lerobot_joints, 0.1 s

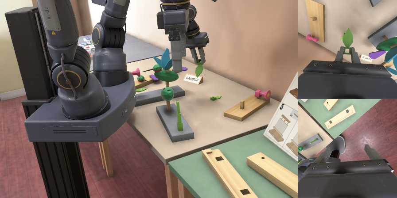R joints -10 6 -16 90 -18 82 -4, 406 -331 400, 0 0 -100, 0 -100 0, 110. L joints -43 35 -65 119 14 25 41, 423 305 199, 20 16 -97, -90 41 -12, 22. Torso joints 579. Base. Camera 490 -1111 633, -20 90 -39, 98 17 -10
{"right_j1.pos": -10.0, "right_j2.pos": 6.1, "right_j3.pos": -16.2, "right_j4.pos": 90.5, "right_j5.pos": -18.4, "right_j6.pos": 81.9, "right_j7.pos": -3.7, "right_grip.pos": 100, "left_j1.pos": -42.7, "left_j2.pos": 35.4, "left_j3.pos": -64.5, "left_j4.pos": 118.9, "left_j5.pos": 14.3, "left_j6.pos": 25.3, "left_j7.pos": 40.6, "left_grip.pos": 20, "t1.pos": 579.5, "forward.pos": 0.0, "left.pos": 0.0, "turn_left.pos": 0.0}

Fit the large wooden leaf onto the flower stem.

{"right_j1.pos": -10.0, "right_j2.pos": 6.2, "right_j3.pos": -16.2, "right_j4.pos": 90.6, "right_j5.pos": -18.4, "right_j6.pos": 81.7, "right_j7.pos": -3.7, "right_grip.pos": 100, "left_j1.pos": -49.5, "left_j2.pos": 37.3, "left_j3.pos": -64.7, "left_j4.pos": 119.2, "left_j5.pos": 6.9, "left_j6.pos": 28.8, "left_j7.pos": 37.3, "left_grip.pos": 0, "t1.pos": 580.6, "forward.pos": -0.1, "left.pos": -0.1, "turn_left.pos": 0.0}
